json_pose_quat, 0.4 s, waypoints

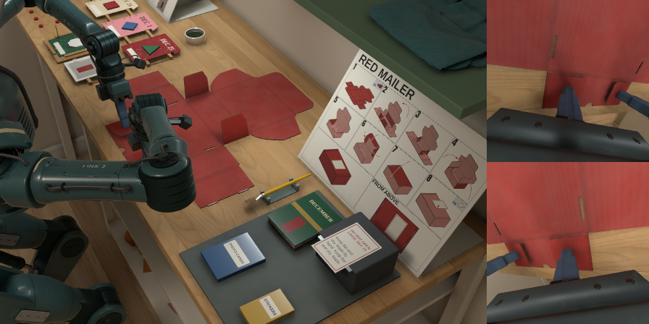R 374 -85 20, 3 34 -94, -3 -94 -34, 0. L 381 62 20, -1 -33 -94, -3 -94 33, 0. Base. Camera 16 -1075 965, 39 61 -68, 84 -54 0
{"right": {"position": [0.374, -0.085, 0.020], "rotation": [0.174, -0.985, 0.016, -0.011], "gripper": 0.000}, "left": {"position": [0.381, 0.062, 0.020], "rotation": [0.169, 0.986, -0.017, -0.004], "gripper": 0.000}, "base": [0.000, 0.000, 0.000]}

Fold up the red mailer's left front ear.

{"right": {"position": [0.374, -0.088, 0.039], "rotation": [0.162, -0.987, 0.016, -0.005]}, "left": {"position": [0.381, 0.067, 0.040], "rotation": [0.159, 0.987, -0.017, -0.006]}, "base": [0.000, 0.000, -0.001]}
